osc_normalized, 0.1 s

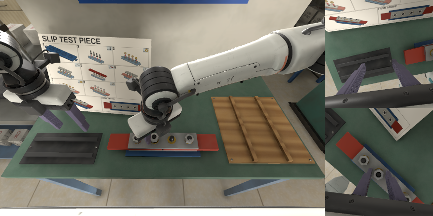R 356 28 875, 12 8 -99, 57 -82 0, 40. L 375 292 914, 0 0 -100, -8 -100 0, 80. Base. Head 0 53. Camera 144 0 1309, 61 0 -80, 0 -100 0

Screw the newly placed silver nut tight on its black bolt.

[-0.001, 0.000, 0.004, -0.037, 0.044, 0.000, 1.00, 0.000, 0.000, 0.000, 0.000, 0.000, 0.000, -0.25, 0.000, 0.000, 0.000, 0.000, 0.000]
